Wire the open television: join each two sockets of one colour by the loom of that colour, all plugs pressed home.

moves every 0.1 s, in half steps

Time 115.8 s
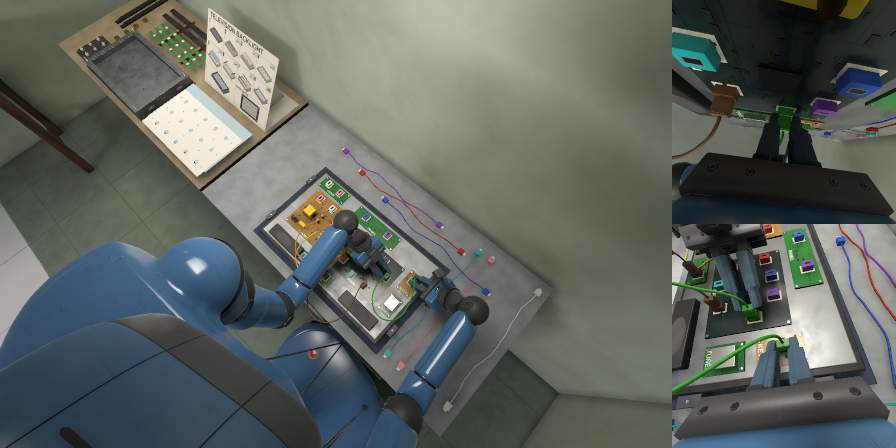C566 R546776317449569551570499571017e525738226 L524777322552568449571499571017e444747290

hold
R497524500 L501520499
R497522500 L501516499
R497518500 L501512499
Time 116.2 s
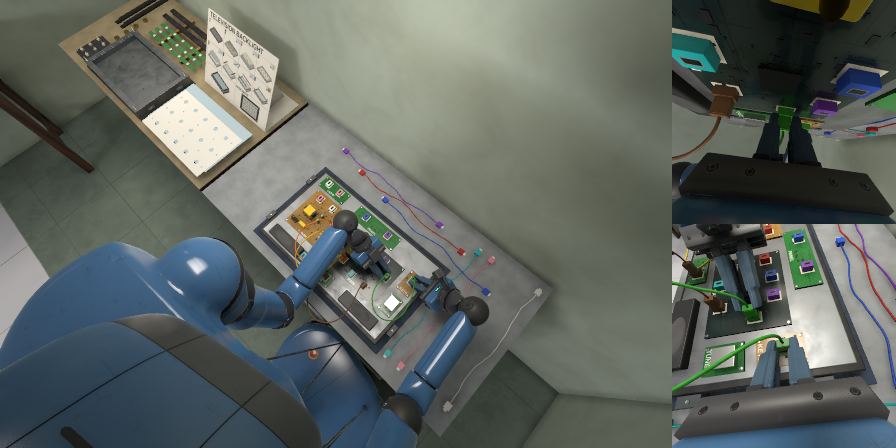C566 R546776317449569552571499571017e525738226 L524777322552568449571499571017e444747290

R497514500 L500510500
L500508500
hold
hold
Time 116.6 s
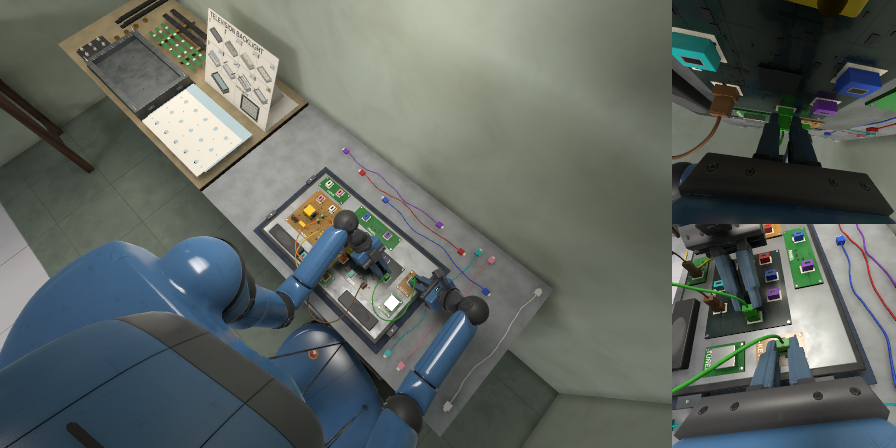C566 R546776317450570551571499571017e525738226 L524777322552569449571499571017e444747290

R499506499 L500504500
R499502499496500499510 L499500499500500503510
R499500499496500499508 L499500499500500503508
R499500499497500500500
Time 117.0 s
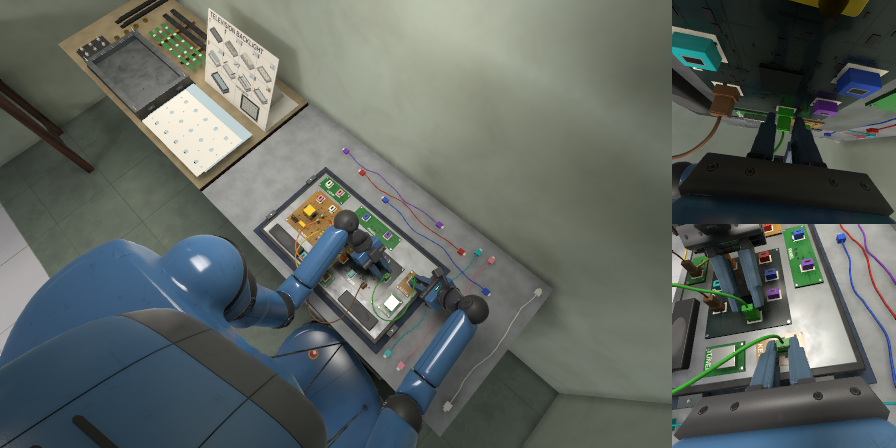C566 R546776317450571550571500571017e524738225 L524777322551569449571500571025e444747290

hold
hold
hold
hold
hold
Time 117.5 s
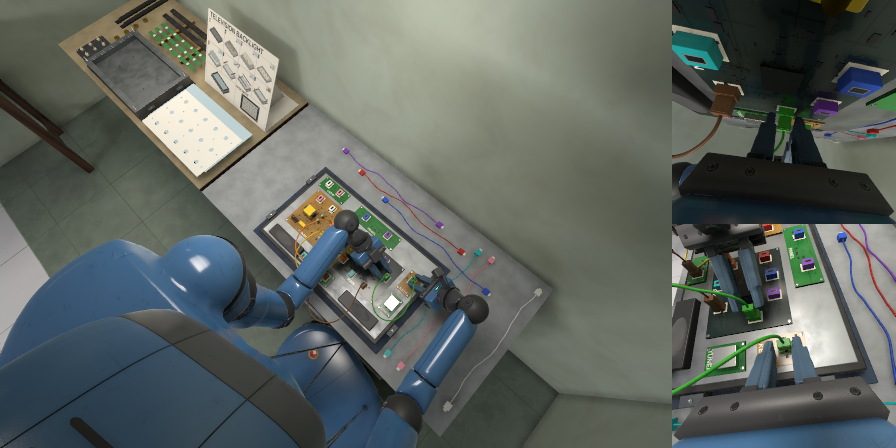C566 R545776317450571550571500571025e524738226 L524777322551570449571500571025e444747290

hold
R511484488 L489484512
R525466476501500499500 L475466524499498499500
R537450466504498496500 L463450537498486496500
